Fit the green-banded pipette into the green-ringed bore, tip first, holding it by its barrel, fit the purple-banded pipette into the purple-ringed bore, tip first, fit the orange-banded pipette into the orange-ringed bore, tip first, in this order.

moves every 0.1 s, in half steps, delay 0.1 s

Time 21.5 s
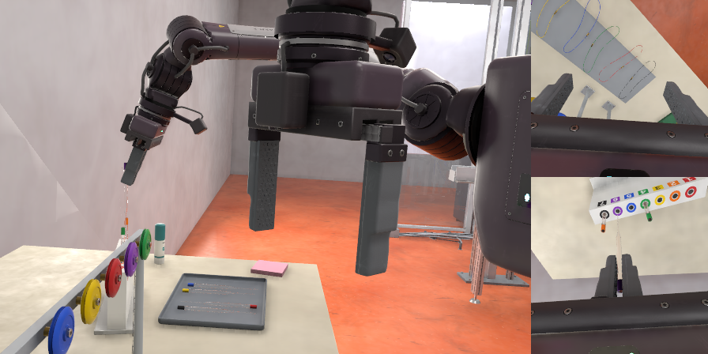C508 R433545481466594499503500400006e531473497 L507529338500600500560500420110e591445336

hold
R504508499
R504518499
R504518499
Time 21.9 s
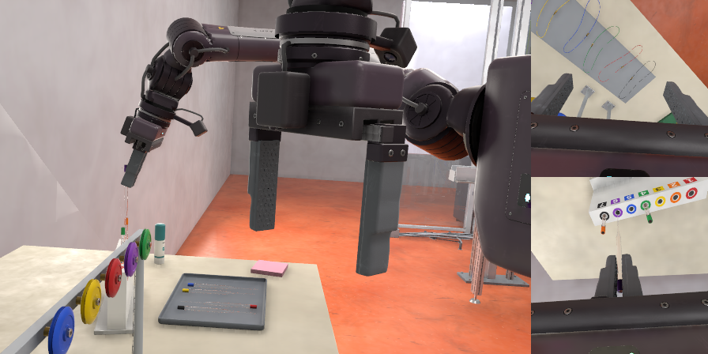C508 R433547481466594499503500400006e530474497 L507529338500600500560500420110e591445336

R503512500
hold
hold
hold
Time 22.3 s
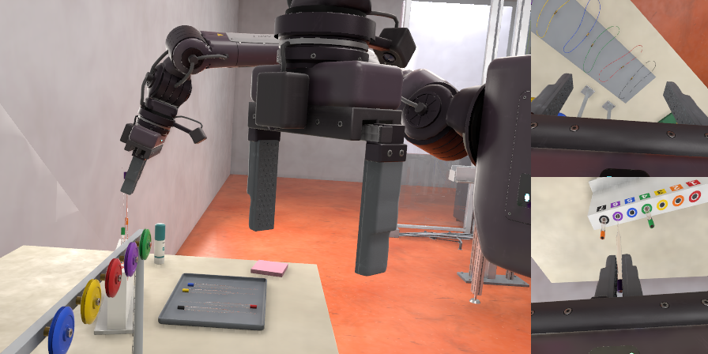C508 R433549481466594499503500400006e530475497 L507529338500600500560500420110e591445336

R504508499
R504524499500500503500
R504540499e494512502
R504548502
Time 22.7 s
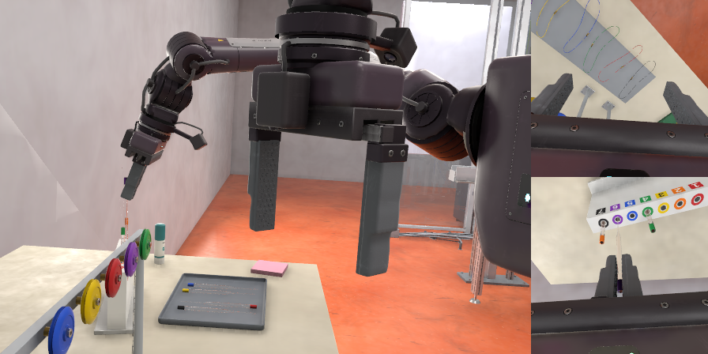C508 R433554481465594499503500400006e530477498 L507529338500600500560500420110e591445336

R504550502
R504546499
R504540499
R504536499
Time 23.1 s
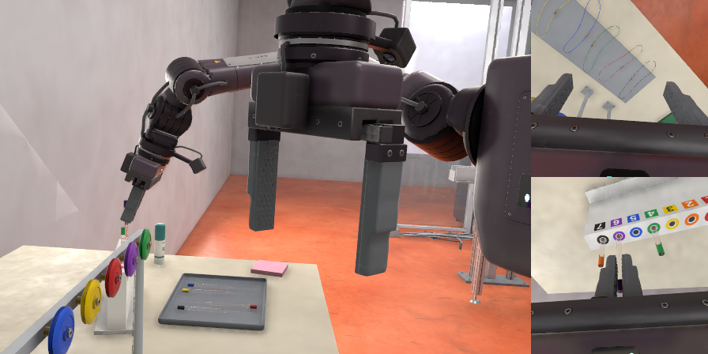C508 R433565481465594499503500400006e529480499 L507529338500600500560500420110e591445336

R504534499
R504528499
R504520499
R503510500
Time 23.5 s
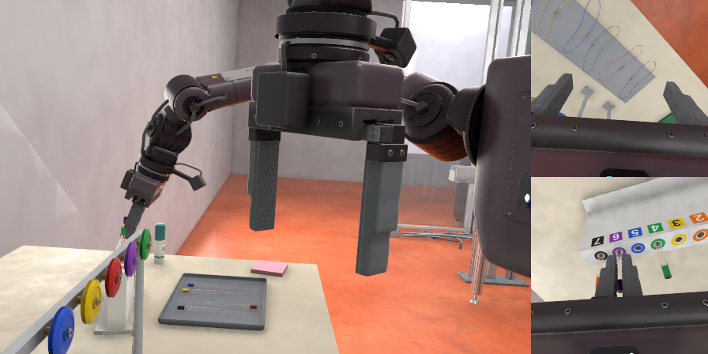C508 R433572481465594499503500400006e528483499 L507529338500600500560500420110e591445336

hold
R504498499
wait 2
R503498500500500500510
R503498500500500500508
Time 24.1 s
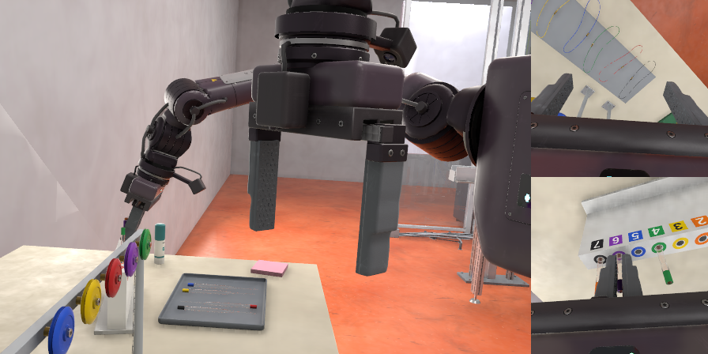C508 R433573481465594499503500400006e527483499 L507529338500600500560500420110e591445336

hold
hold
hold
hold
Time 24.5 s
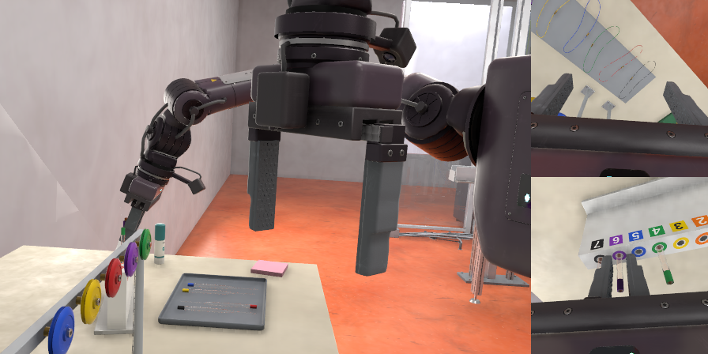C508 R433573481465594499503500400014e527483499 L507529338500600500560500420110e591445336

hold
hold
R523490500
R540482501
R539478510
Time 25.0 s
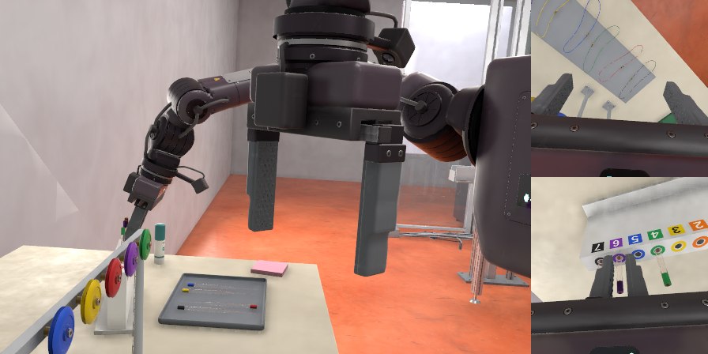C508 R437571481465594499503500400014e531480500 L507529338500600500560500420110e591445336

R528480516499500498500
R512482521
R499486527
R496492521
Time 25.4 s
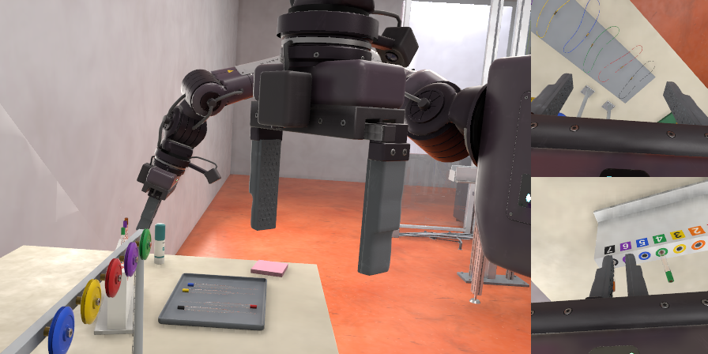C508 R439567487465594499503500400014e534477500 L507529338500600500560500420110e591445336

R499494511
hold
hold
hold
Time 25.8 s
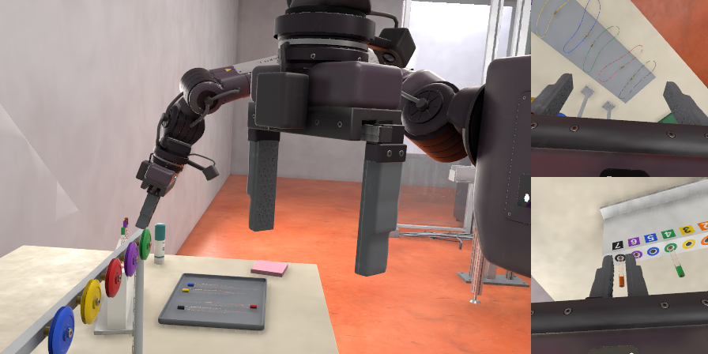C508 R439567487466594499503500400014e534477500 L507529338500600500560500420110e591445336

hold
R503498500
hold
R497500500
R489504499
R482508500
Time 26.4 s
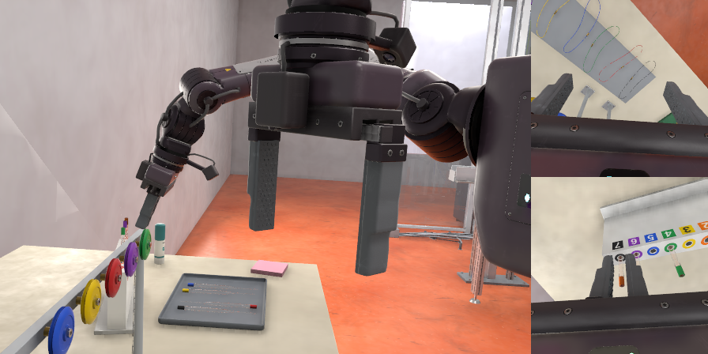C508 R438567487466594499503500400014e532478500 L507529338500600500560500420110e591445336

R474508500
R479508499502500499500
R489504499
R494500499
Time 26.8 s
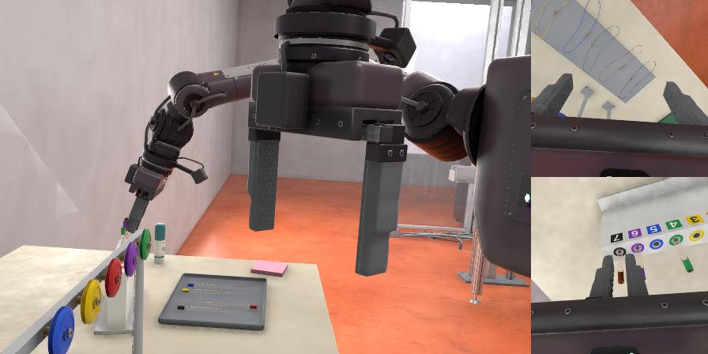C508 R433570487466594499503500400014e528482499 L507529338500600500560500420110e591445336

hold
hold
R504496499498500501497
hold
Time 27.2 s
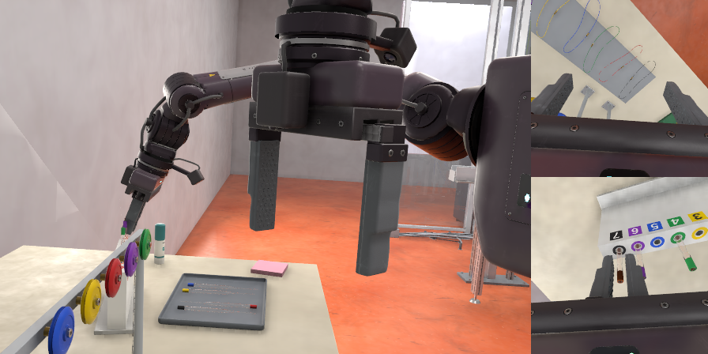C508 R432570487466594499503500400014e527482499 L507529338500600500560500420110e591445336

hold
hold
R506498501501500502497
hold
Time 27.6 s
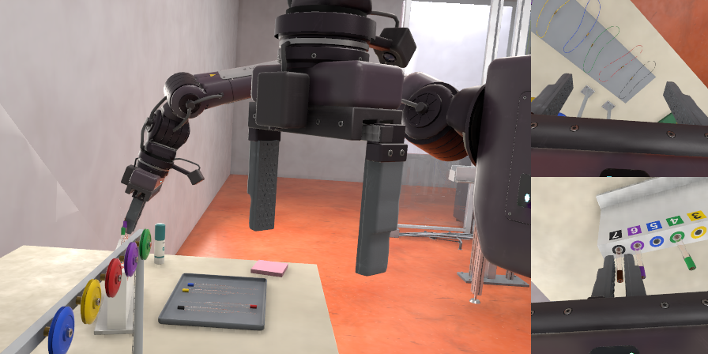C508 R432570487466594499503500400007e528482499 L507529338500600500560500420110e591445336

R503498500500500500497
hold
hold
hold
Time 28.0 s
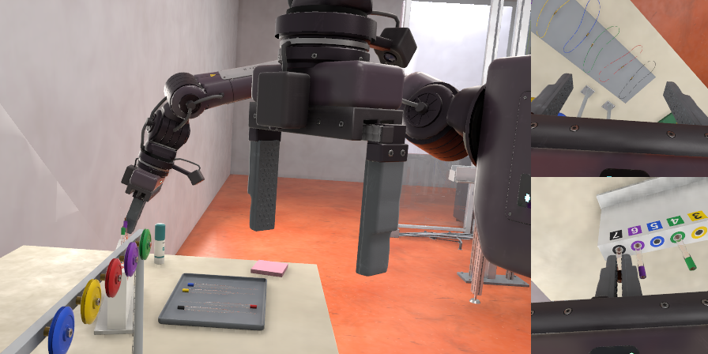C508 R432570487466594499503500400005e528482499 L507529338500600500560500420110e591445336

R504484499
R504468499500500500507
R504450499e499482493
R504436499
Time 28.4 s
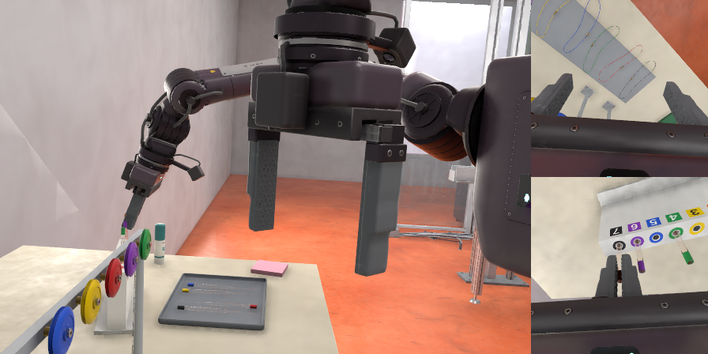C508 R432565487466594499503500400005e529479498 L507529338500600500560500420110e591445336

R504428499
R504426499
R503426500
R503426500
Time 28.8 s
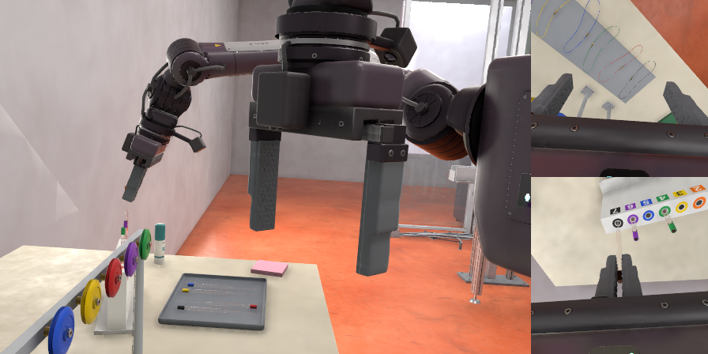C508 R432550487466594499503500400006e531474497 L507529338500600500560500420110e591445336

R504428499
R505426496
R507430489e498464476
R508440475
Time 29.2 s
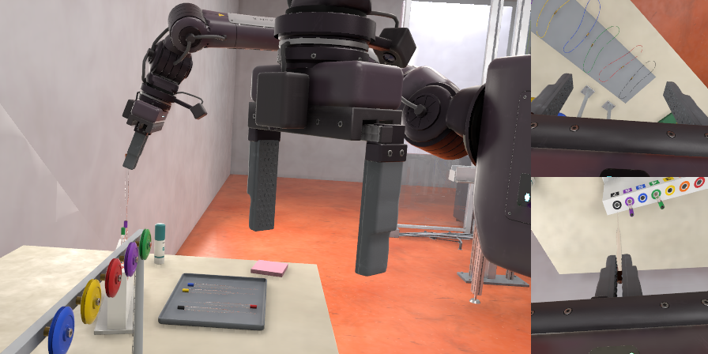C508 R432532486466594499503500400006e532467493 L507529338500600500560500420110e591445336

R512460451
R519482431
R520492417
R522496413
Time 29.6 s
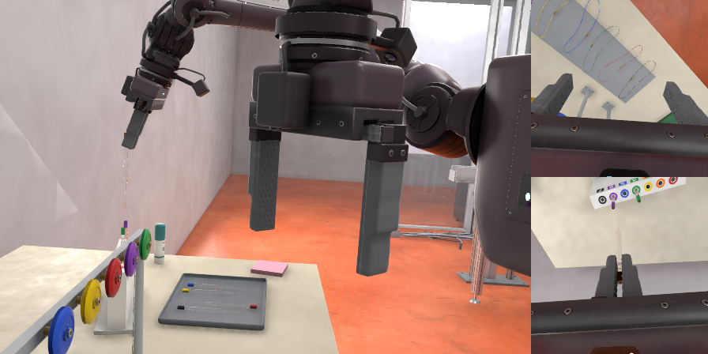C508 R435527472466594499503500400006e532463491 L507529338500600500560500420110e591445336

R520506420500500500500
R517518432
R513538456
R508554478e487518503
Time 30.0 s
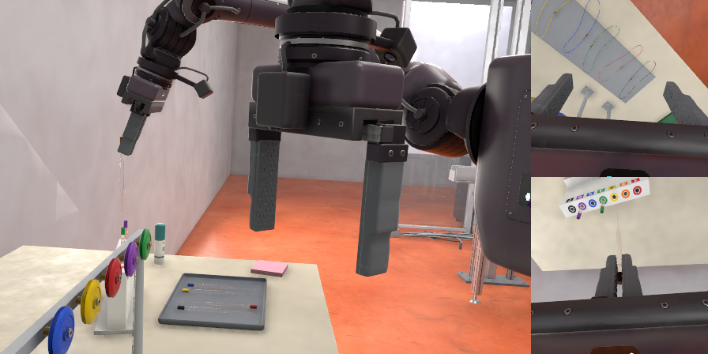C508 R438530458466594500503501400006e530465490 L507529338500600500560500420110e591445336

R505552493
R504538499
R504522499
R504512499
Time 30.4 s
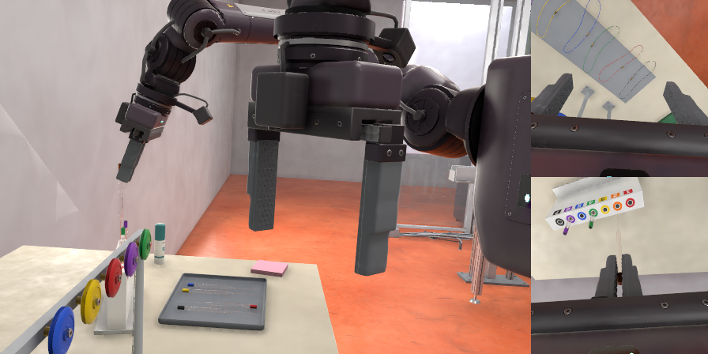C508 R438541457466594499503500400006e528468492 L507529338500600500560500420110e591445336

hold
hold
hold
R504510502
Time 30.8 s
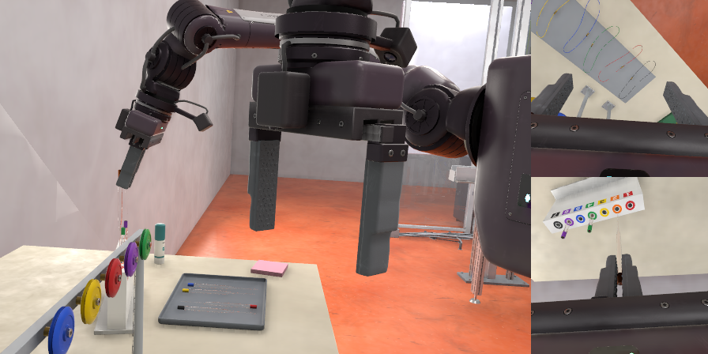C508 R438542456466594499503500400006e528468492 L507529338500600500560500420110e591445336

R506520501
R506518501
R506510501
R506504501
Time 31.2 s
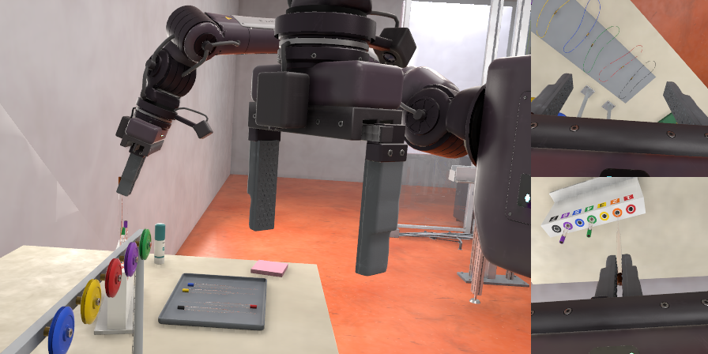C508 R438545457466594499503500400006e528470493 L507529338500600500560500420110e591445336

hold
hold
R503508497
R502522499
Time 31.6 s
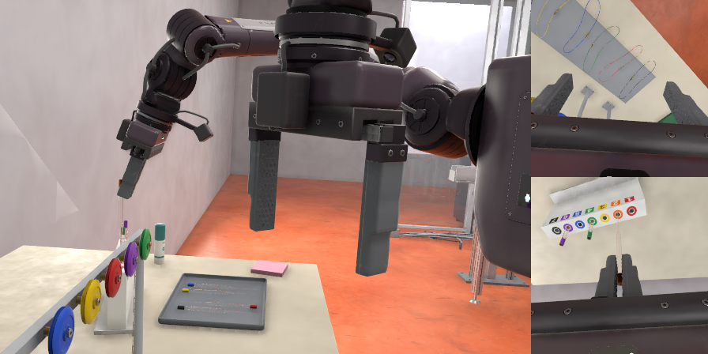C508 R439546457466594499503500400006e527471493 L507529338500600500560500420110e591445336

R503540500
R503550500501500502500
R506550501
R504546499
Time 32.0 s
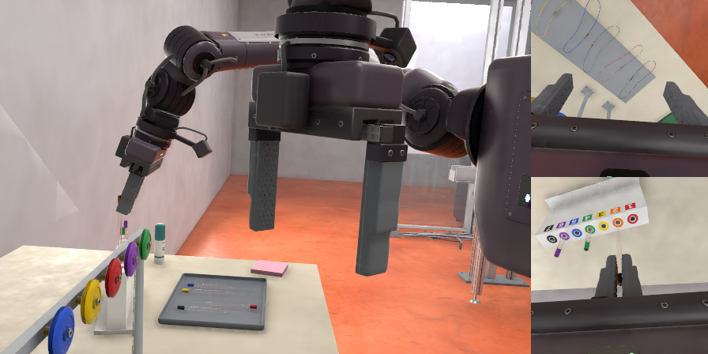C508 R438556457466594499503500400006e525475494 L507529338500600500560500420110e591445336

R504540499
R503536500
R506534501e489514499
R504528502e490510498
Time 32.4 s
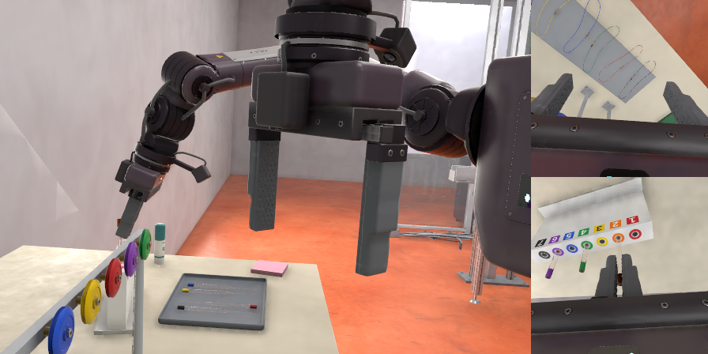C508 R438566457466594500503501400006e523479495 L507529338500600500560500420110e591445336

R504518499
R504510499
hold
R503500500
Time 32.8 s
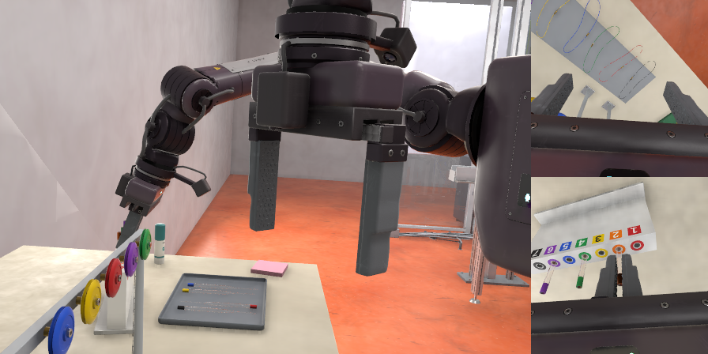C508 R439570457466594500503501400006e523480494 L507529338500600500560500420110e591445336

hold
hold
R503498500500500500510
R503498500500500500508
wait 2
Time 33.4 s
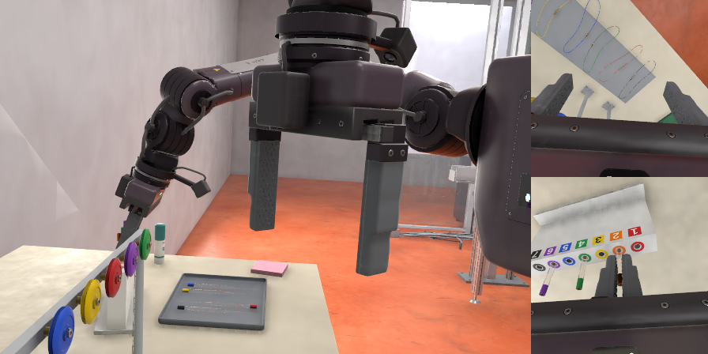C508 R438570457466594500503500400011e523480494 L507529338500600500560500420110e591445336

hold
hold
hold
hold
R516488500
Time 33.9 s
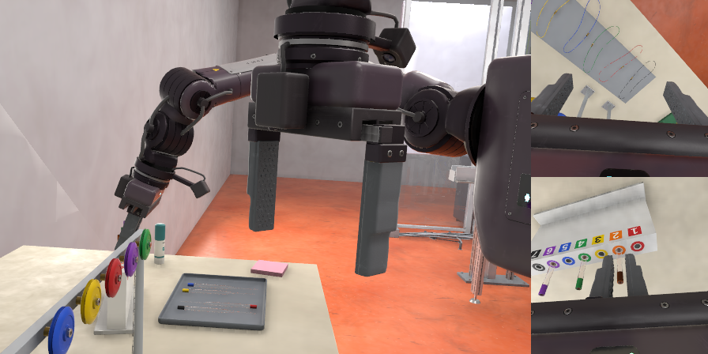C508 R438570457466594500503501400014e523480494 L507529338500600500560500420110e591445336

R527478501
R542462502
R557450500
R562444501
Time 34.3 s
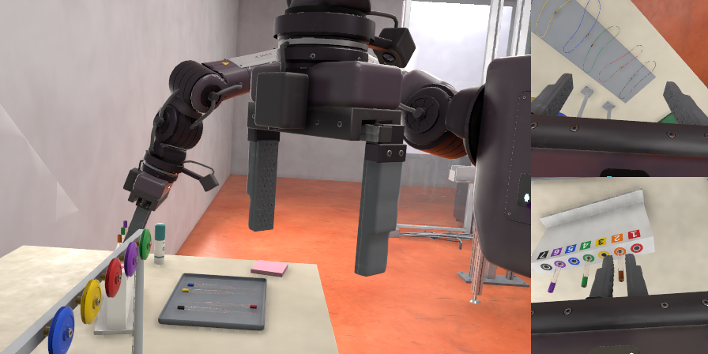C508 R445564457466594500503501400014e530473496 L507529338500600500560500420110e591445336

R561448502
R550460501
R535472502
R521482501
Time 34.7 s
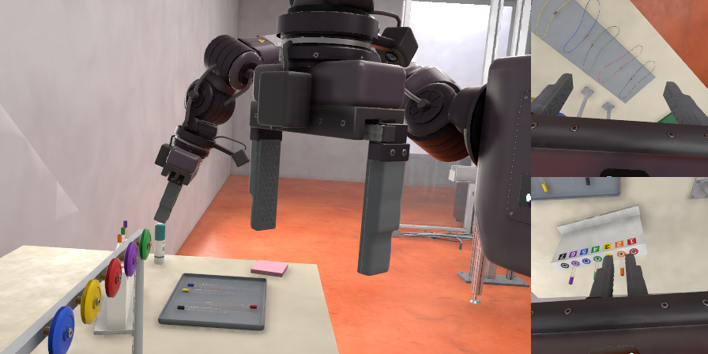C508 R457553457465594500503501400014e541467498 L508529338500600500560500420110e591445336

R513488500
Re502492496
hold
R504498499
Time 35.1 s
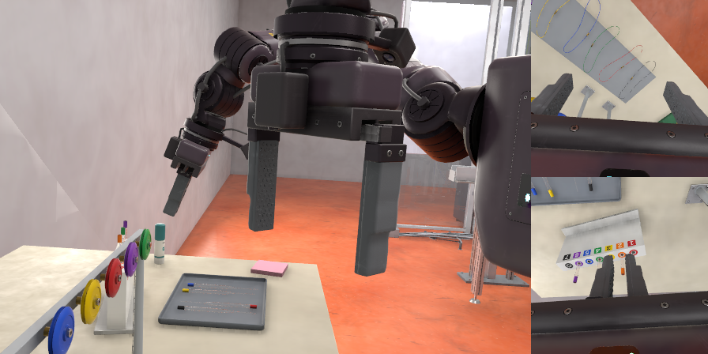C508 R458552457466594500503500400014e542466498 L507529338500600500560500420110e591445336

hold
hold
hold
hold
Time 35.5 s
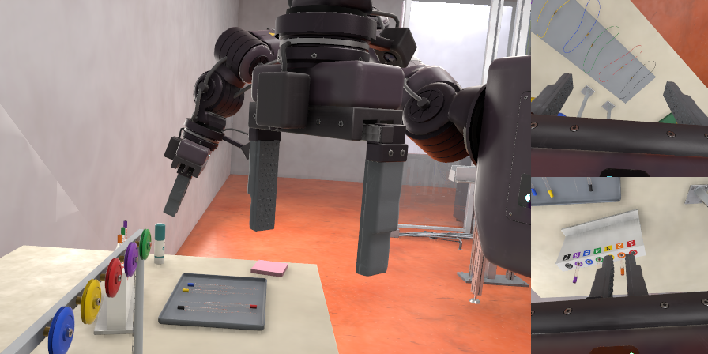C508 R458552457466594500503501400014e542466498 L507529338500600500560500420110e591445336

hold
hold
hold
hold
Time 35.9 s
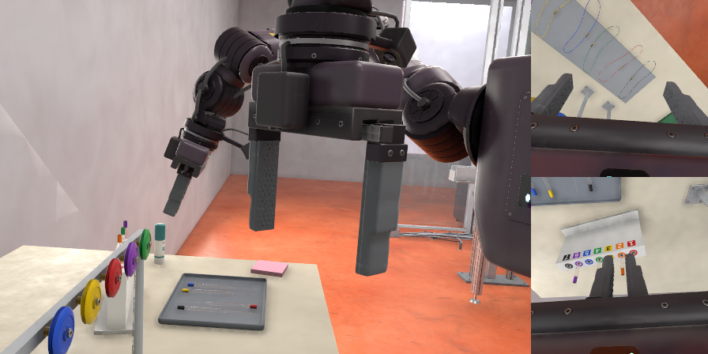C508 R458552457466594500503501400014e542466498 L507529338500600500560500420110e591445336

done
